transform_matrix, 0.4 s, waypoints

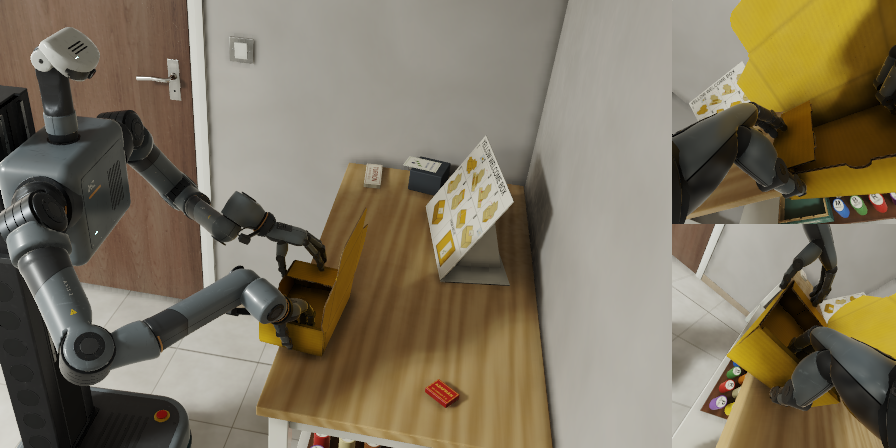R 573 -79 813, 20 4 -98, 21 97 8, 34, tips 16 22 124, 26 73 125, 6 72 125, -15 72 121. L 560 126 861, 30 -4 -95, -94 -16 -29, 79, tips 17 1 124, 28 -95 125, 6 -95 125, -17 -95 121. Base. Camera 752 -1263 1870, -7 85 -53, 99 12 6
right matrix: -0.958 0.211 0.196 0.573 0.224 0.974 0.042 -0.079 -0.182 0.084 -0.980 0.813; gripper: 0.034; thumb: 0.016 0.022 0.124; index: 0.026 0.073 0.125; middle: 0.006 0.072 0.125; ring: -0.015 0.072 0.121
left matrix: 0.139 -0.943 0.301 0.560 -0.986 -0.159 -0.045 0.126 0.090 -0.291 -0.953 0.861; gripper: 0.079; thumb: 0.017 0.001 0.124; index: 0.028 -0.095 0.125; middle: 0.006 -0.095 0.125; ring: -0.017 -0.095 0.121
base: 0.000 0.000 0.000

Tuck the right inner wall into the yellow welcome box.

right matrix: -0.959 0.214 0.183 0.574 0.223 0.974 0.030 -0.080 -0.172 0.070 -0.983 0.800; gripper: 0.032; thumb: 0.016 0.023 0.124; index: 0.026 0.070 0.124; middle: 0.006 0.070 0.125
left matrix: 0.146 -0.955 0.257 0.560 -0.985 -0.164 -0.051 0.127 0.091 -0.245 -0.965 0.846; gripper: 0.065; thumb: 0.018 -0.001 0.124; middle: 0.006 -0.085 0.126; ring: -0.017 -0.094 0.121
